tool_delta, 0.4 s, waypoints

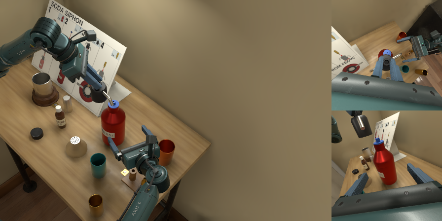R -21 815 576, -47 24 85, 88 1 48, 109. L -124 665 658, 58 81 5, 8 0 -100, 19. Base. Camera 1792, 10 76 65, 99 -13 0

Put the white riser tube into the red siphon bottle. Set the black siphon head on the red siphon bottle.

R500500512500500499500 L499504499501500500491 B500500500
